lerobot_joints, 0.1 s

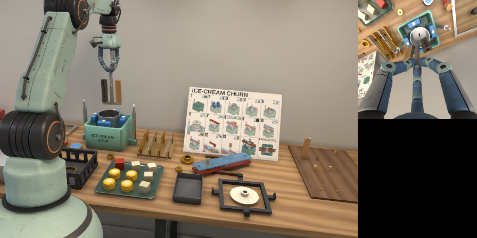R joints 10 28 60 1 83 -35, 564 -98 353, 0 0 -100, 91 42 0, 5, tips 0 -11 146, 9 5 146, -9 5 146. Torso joints 261. Base. Camera -735 -312 679, 92 -6 -39, -5 -100 5
{"j1.pos": 10.2, "j2.pos": 27.8, "j3.pos": 60.0, "j4.pos": 1.4, "j5.pos": 83.4, "j6.pos": -35.3, "grip.pos": 4, "thumb_x.pos": 0.0, "thumb_y.pos": -11.4, "thumb_z.pos": 145.9, "index_x.pos": 9.4, "index_y.pos": 5.3, "index_z.pos": 146.5, "middle_x.pos": -8.7, "middle_y.pos": 4.8, "middle_z.pos": 146.1, "t1.pos": 261.0, "forward.pos": 0.0, "left.pos": 0.0, "turn_left.pos": 0.0}

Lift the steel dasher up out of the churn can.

{"j1.pos": 12.5, "j2.pos": 28.3, "j3.pos": 56.9, "j4.pos": 1.5, "j5.pos": 86.6, "j6.pos": -46.1, "grip.pos": 16, "thumb_x.pos": 0.0, "thumb_y.pos": 12.0, "thumb_z.pos": 131.5, "index_x.pos": -19.9, "index_y.pos": -12.0, "index_z.pos": 121.6, "middle_x.pos": 19.2, "middle_y.pos": -11.9, "middle_z.pos": 121.4, "t1.pos": 261.1, "forward.pos": 0.1, "left.pos": -0.1, "turn_left.pos": 0.0}
